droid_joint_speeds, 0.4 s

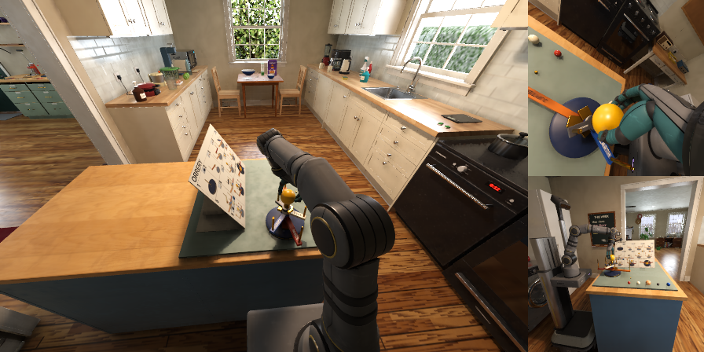R joints -7 16 8 84 -23 95 127, 451 26 1033, 7 17 -98, -35 -92 -19, 45, tips 12 10 104, 20 68 105, 5 67 105. Torso joints 495. Base. Head -5 39. Camera 24 151 1478, 77 -7 -63, -9 -100 0

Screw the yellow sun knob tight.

[0.03, 0.25, -0.23, -0.36, 0.64, 0.33, 1.33, 0.63, 0.000, 0.000, 0.000, 0.000, 0.000, 0.000, 0.000, 0.000, 0.000, 0.000, 0.000, 0.000, 0.000, 0.00, 0.00]
